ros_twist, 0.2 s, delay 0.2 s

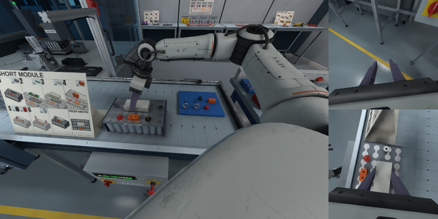R 547 -165 972, 23 28 -93, 76 -65 0, 55. L 233 359 585, 64 0 -77, 0 -100 0, 44. Base. Head -36 45. Camera 135 -48 1330, 57 -42 -71, -59 -81 0

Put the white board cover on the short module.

right_twist: {linear: {x: 0.000, y: 0.000, z: 0.025}, angular: {x: 0.00, y: 0.00, z: 0.00}}
right_gripper: {position: 0.049}
left_twist: {linear: {x: 0.000, y: 0.000, z: 0.000}, angular: {x: 0.00, y: 0.00, z: 0.00}}
left_gripper: {position: 0.044}
cmd_vel: {linear: {x: 0.000, y: 0.000}, angular: {z: 0.00}}
head: {pan: 0.00, tilt: 0.00}
